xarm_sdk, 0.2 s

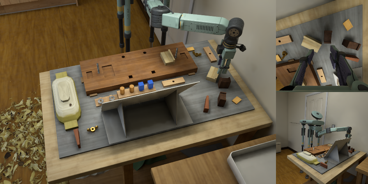R 793 180 143, -2 0 -100, 96 -27 -2, 50. Base. Camera 1602 -505 1120, -61 18 -78, 28 96 1
arm.set_servo_cartesian([793.1, 179.6, 143.4, -178.9, 0.0, 74.6])
arm.set_gripper_position(352)
base.move(0.0, 0.0, 0.0)

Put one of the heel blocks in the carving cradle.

arm.set_servo_cartesian([819.1, 205.2, 122.0, -179.8, -0.1, 72.8])
base.move(-0.1, -0.1, 0.0)
